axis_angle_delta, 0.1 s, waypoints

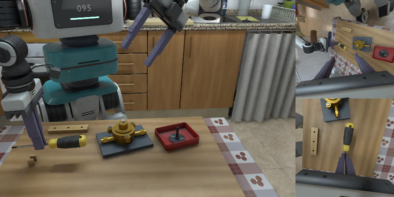R 398 -233 78, 3 6 -100, 91 -43 0, 5. L 435 53 298, 1 -64 -77, -1 77 -64, 80. Base. Camera 1007 -245 484, -77 45 -45, 50 87 0

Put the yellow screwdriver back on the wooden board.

right position: -0.1 -0.2 -2.6; rotation: -0.52 0.44 -0.73 0.4; gripper: 0.0
left position: 0.0 -0.1 0.0; rotation: 0.32 0.37 0.87 0.6
base: 0.0 0.0 0.0
